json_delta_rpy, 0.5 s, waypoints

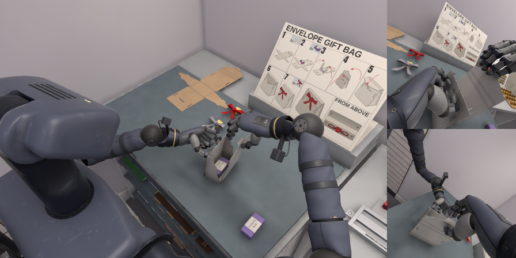R 499 -22 1006, -5 40 -91, -12 91 40, 30, tips 15 24 124, 21 69 125, 4 69 125, -12 70 121, -27 72 109. L 491 52 916, 12 -92 -37, -99 -13 0, 14, tips 17 -26 106, 17 -67 107, 7 -44 74, -10 -40 66, -22 -39 59. Base. Camera 32 -340 1652, 47 51 -72, 68 -73 -7

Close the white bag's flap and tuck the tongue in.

{"right": {"position": {"x": -11.2, "y": 89.9, "z": 2.0}, "rotation": {"roll": -3.3, "pitch": -0.7, "yaw": -0.2}, "thumb": {"thumb_x": -0.2, "thumb_y": 0.7, "thumb_z": 0.1}, "index": {"index_x": 0.5, "index_y": -0.3, "index_z": 0.0}, "middle": {"middle_x": 0.0, "middle_y": -0.6, "middle_z": 0.2}, "ring": {"ring_x": 0.0, "ring_y": 0.1, "ring_z": 0.0}, "little": {"little_x": 0.1, "little_y": 0.2, "little_z": 0.0}}, "left": {"position": {"x": -0.4, "y": 0.3, "z": -0.4}, "thumb": {"thumb_x": -0.1, "thumb_y": 0.0, "thumb_z": 0.0}, "index": {"index_x": -0.5, "index_y": 0.0, "index_z": 0.0}, "middle": {"middle_x": 0.0, "middle_y": 0.1, "middle_z": -0.7}, "ring": {"ring_x": 0.0, "ring_y": 0.0, "ring_z": 0.1}, "little": {"little_x": 0.6, "little_y": 0.0, "little_z": -0.5}}}
